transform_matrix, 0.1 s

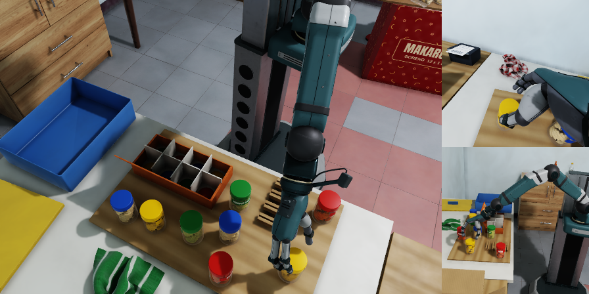R 390 -653 910, 45 -7 -89, -10 -99 3, 65, tips 15 7 124, 22 87 125, 4 87 125. Base. Camera 429 -975 1632, -37 49 -79, 79 61 0
matrix: 0.889 -0.100 0.447 0.390 -0.075 -0.994 -0.074 -0.653 0.452 0.032 -0.891 0.910; gripper: 0.065; thumb: 0.015 0.007 0.124; index: 0.022 0.087 0.125; middle: 0.004 0.087 0.125
base: 0.000 0.000 0.000

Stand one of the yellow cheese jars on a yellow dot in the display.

matrix: 0.888 -0.099 0.449 0.391 -0.074 -0.995 -0.073 -0.652 0.454 0.032 -0.890 0.901
